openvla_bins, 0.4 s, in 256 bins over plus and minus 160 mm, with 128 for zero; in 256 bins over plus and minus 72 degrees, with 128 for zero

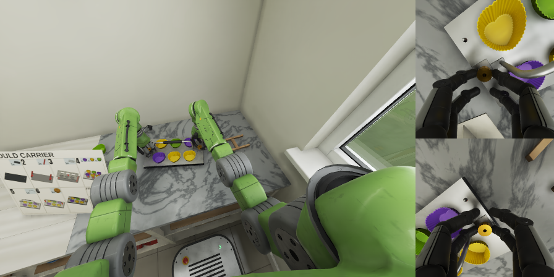R -39 36 813, 0 66 75, 88 36 -32, 15, tips 18 -15 146, 18 15 147, -18 19 147, -18 -20 147. L -342 74 780, -1 65 76, 88 37 -31, 23, tips 19 19 147, 18 -20 147, -18 -16 146, -18 17 146. Base. Head -17 49. Camera 681, 0 -66 -76

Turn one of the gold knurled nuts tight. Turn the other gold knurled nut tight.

130 129 127 128 136 137 0 128 142 120 128 108 117 128 108 117 128 150 117 127 127 129 128 136 137 8 128 109 117 128 153 111 128 151 114 128 105 114 128 128 128 128 128
